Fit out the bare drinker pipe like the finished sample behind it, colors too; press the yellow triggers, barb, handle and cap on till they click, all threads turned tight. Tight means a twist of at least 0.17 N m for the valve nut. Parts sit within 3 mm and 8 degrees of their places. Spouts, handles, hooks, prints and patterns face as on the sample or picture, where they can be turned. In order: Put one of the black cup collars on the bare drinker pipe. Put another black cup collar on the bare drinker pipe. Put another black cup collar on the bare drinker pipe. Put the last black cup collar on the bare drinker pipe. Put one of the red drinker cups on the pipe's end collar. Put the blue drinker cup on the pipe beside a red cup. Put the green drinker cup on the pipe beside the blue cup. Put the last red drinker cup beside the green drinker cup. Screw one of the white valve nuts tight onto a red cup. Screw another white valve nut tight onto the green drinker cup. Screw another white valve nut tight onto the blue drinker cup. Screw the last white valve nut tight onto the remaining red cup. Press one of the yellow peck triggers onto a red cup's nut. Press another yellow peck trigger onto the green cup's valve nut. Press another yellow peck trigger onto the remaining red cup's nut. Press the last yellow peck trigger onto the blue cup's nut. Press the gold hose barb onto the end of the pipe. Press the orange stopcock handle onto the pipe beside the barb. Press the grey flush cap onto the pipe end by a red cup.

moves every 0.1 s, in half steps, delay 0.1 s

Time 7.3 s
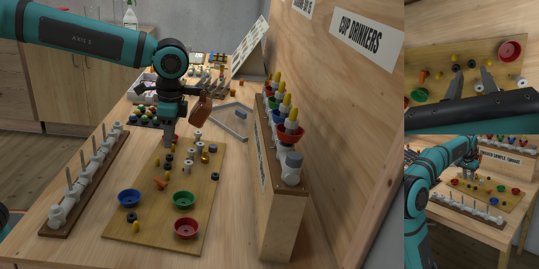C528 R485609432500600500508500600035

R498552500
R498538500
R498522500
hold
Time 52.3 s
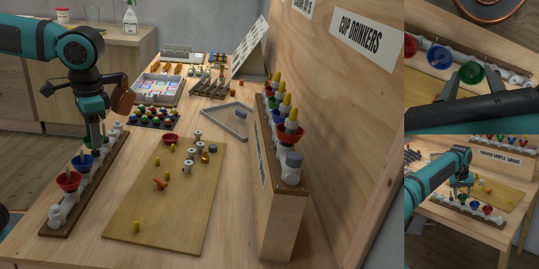C528 R439602418500600500449500586052

R497516501
R498506499
hold
hold
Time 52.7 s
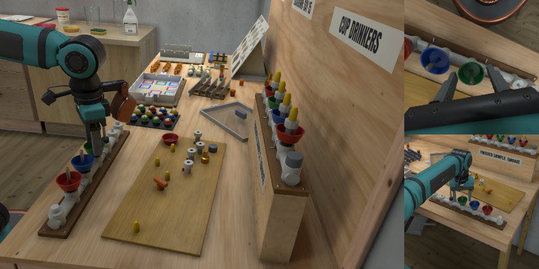C528 R439606418500600500449500586062

hold
R497478501
R503460502
R533452510500504500500
R568460519500510500500
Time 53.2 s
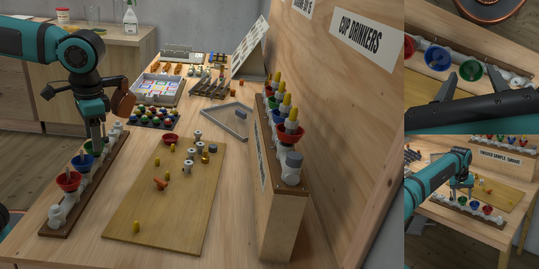C528 R439602418500600500449500586062

R591480539500522500500
R592498556500532500505
R583510567501540498500
R574518570501542498500
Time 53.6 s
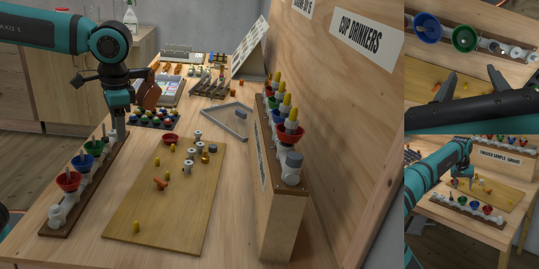C528 R455599426500600500463500593067

R568520569501544498500
R567524571500544500500
R566524573500544500500
R563526573500544498500
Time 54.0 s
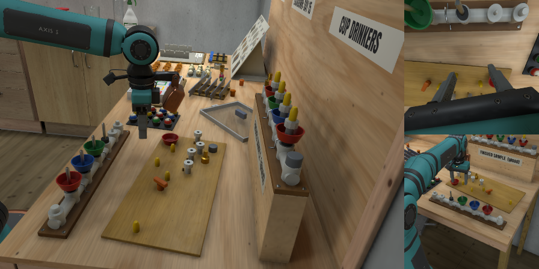C528 R468603439500600500490500600067

R562522570502542498500
R559520564502540498500
R550514550502532500500
R536510537500524500500
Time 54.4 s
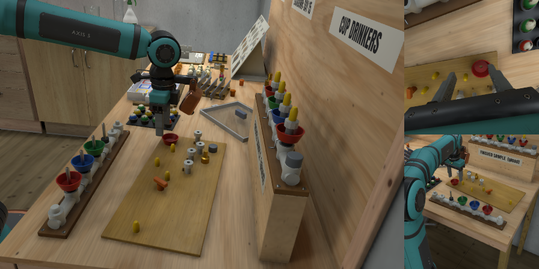C528 R480607452500600500517500599067

R518504519
R506500507
hold
hold
hold
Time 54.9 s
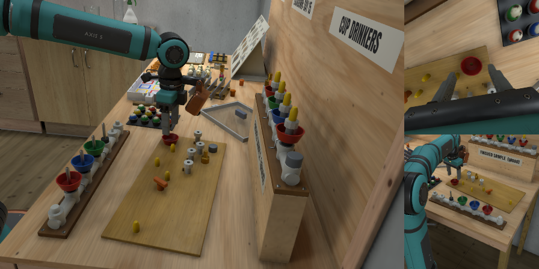C528 R484609456500600500524500597067

hold
R499498496
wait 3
R498508499
R496520499
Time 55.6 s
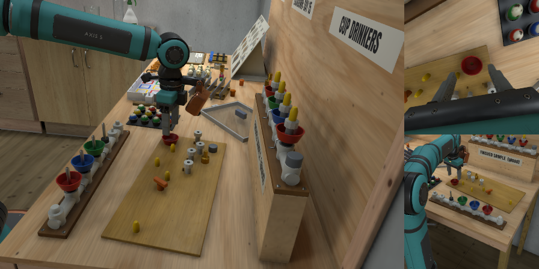C528 R484609455500600500524500597067

R496534501
R498538500
R498534500
R498526499
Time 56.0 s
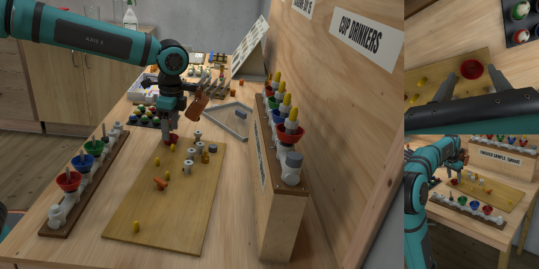C528 R484614455500600500524500597067

R498514499
hold
hold
R498496499500502500482
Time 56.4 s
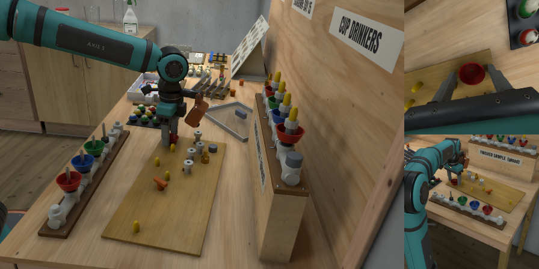C528 R484618455500600500524500597067

hold
hold
hold
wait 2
R498482501
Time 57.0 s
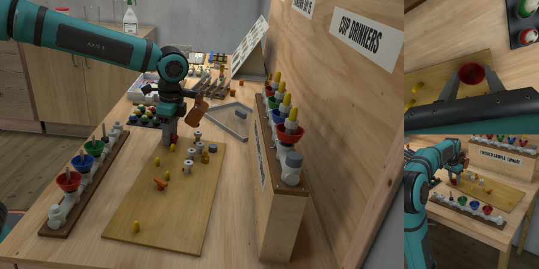C528 R484618455500600500525500597051

R496462499
R481436492500502500500
R462420483500506500500
R439416473500514500500
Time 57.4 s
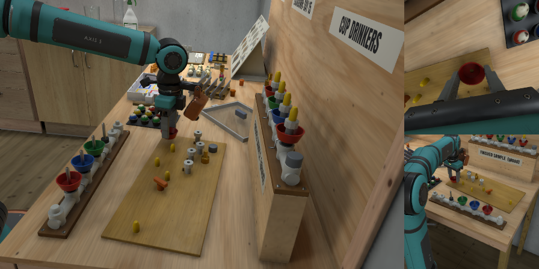C528 R482610455500600500526500597051

R422422465500522500500
R410434458500528500500
R404444455500530500500
R398454455500530500500
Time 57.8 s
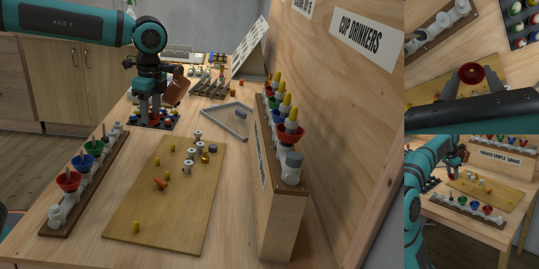C528 R468597448500600500539500592051

R396462455500530500500
R397474457500528500500
R403484457500526500500
R422496464498522501500
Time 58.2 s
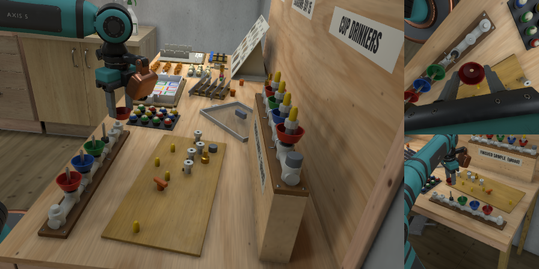C528 R449591440501600500556499583051

R444502476498516501500
R470504487
R486502496
R496498498500500500500
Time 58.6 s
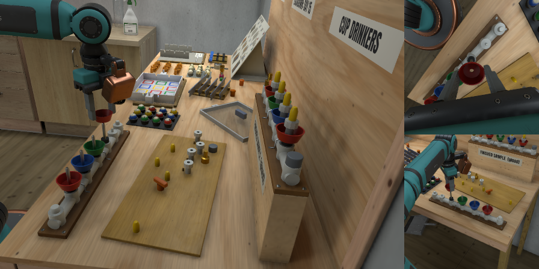C528 R440591436500600500563500577051

R497498500
hold
hold
hold
R498508501
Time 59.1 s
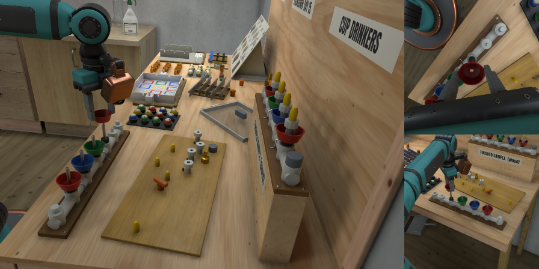C528 R440591436500600500563500577051

R498518501
R498526501
R500532500
R500544500
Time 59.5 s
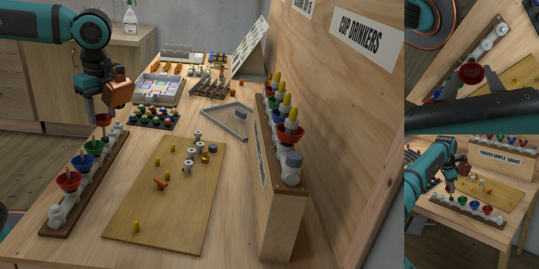C528 R440595436500600500563500577051

R497554500
R497548500
R497534500500500500511
R497516500
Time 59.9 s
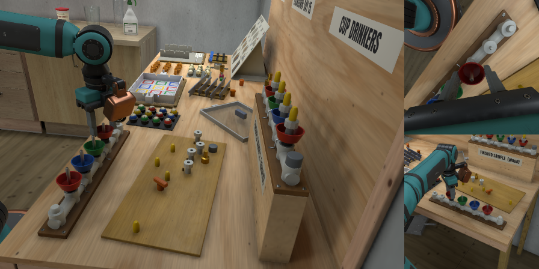C528 R440604436500600500563500577051

hold
hold
R500498500
hold
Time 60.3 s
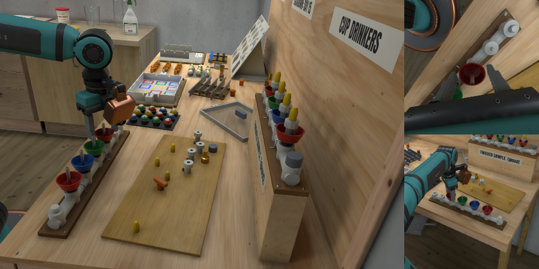C528 R440606436500600500563500577062

hold
hold
R497480500
R503462500
R532452505500498500500
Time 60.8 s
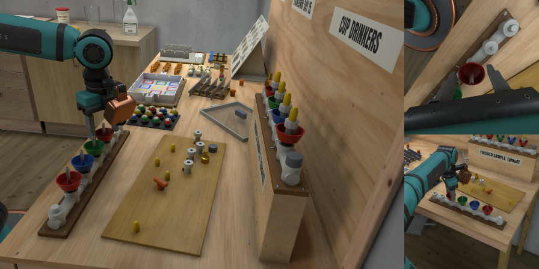C528 R440605436500600500563500577062

R567460510500496500500
R599478520500488500500
R611494530500480500477
R615508538500472500500
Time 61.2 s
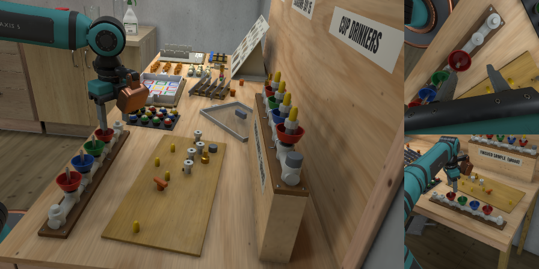C528 R450598438500600500561500579062

R613516542500468500500
R611522547502466499500
R610524548502464499500
R610524550501464497500
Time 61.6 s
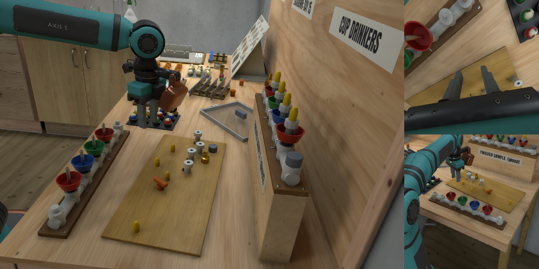C528 R472600445500600500545500590039

R608526550499466498500
R604524548500466500500
R599524544502468499500
R580516534502474500500
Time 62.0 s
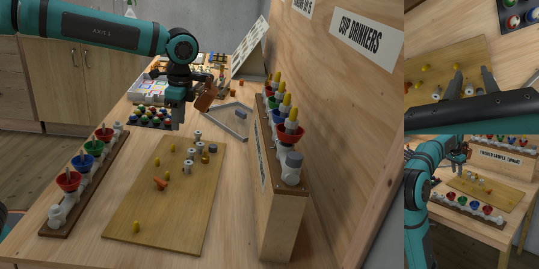C528 R492605454500600499523501597039

R557510524502482498500
R530502512
hold
hold
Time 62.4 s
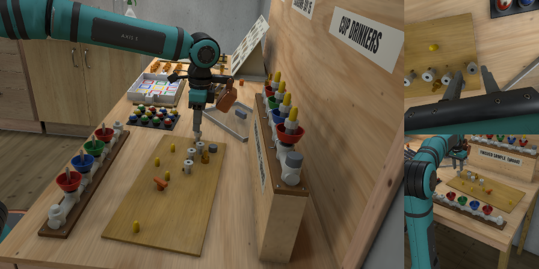C528 R504608460500600500510500600039

R498496498500500500500
hold
hold
R500514498
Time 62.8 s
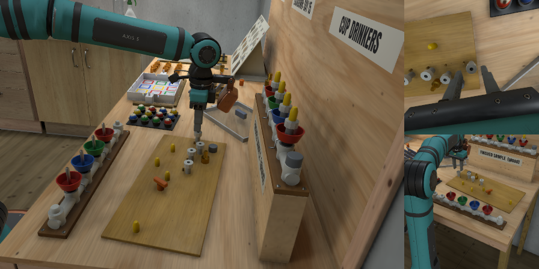C528 R505608460500600500510500600039

R500530498
R500538498
R498532498
R498518498
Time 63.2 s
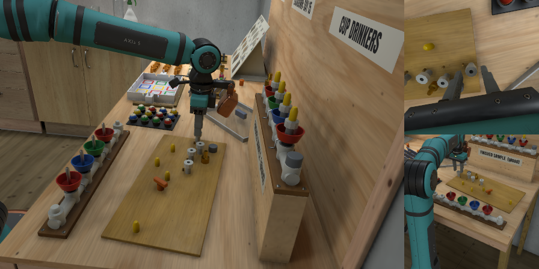C528 R505613460500600500510500600039

hold
hold
R498498498500500500481
hold
